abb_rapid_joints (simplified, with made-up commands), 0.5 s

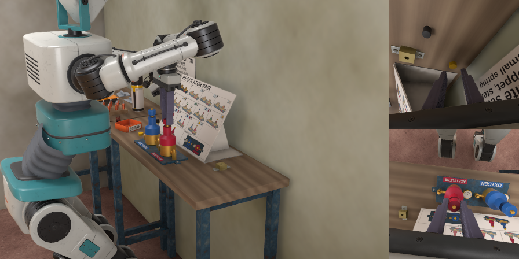R joints 112 27 -103 118 -74 79 -88, 347 -67 135, 0 1 -100, 6 100 1, 27. L joints 76 60 -88 90 106 -50 -41, 557 236 40, 29 -51 -81, 87 49 1, 33. Torso joints 254. Base. Camera -354 -1477 629, 47 82 -32, 87 -50 0
T_ROB_R: MoveAbsJ [111.6,26.7,-102.5,118.4,-74.0,78.6,-88.5], v10, fine, tool0;
T_ROB_R: g_MoveTo 27.1;
T_ROB_L: MoveAbsJ [76.1,59.9,-87.9,89.6,105.6,-50.3,-40.7], v10, fine, tool0;
T_ROB_L: g_MoveTo 33.0;
Set_torso [254.0];
Set_base [0.0,0.0,0.0];

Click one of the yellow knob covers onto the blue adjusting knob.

T_ROB_R: MoveAbsJ [115.9,25.7,-106.9,118.6,-71.5,74.8,-41.8], v40, fine, tool0;
T_ROB_R: g_MoveTo 20.1;
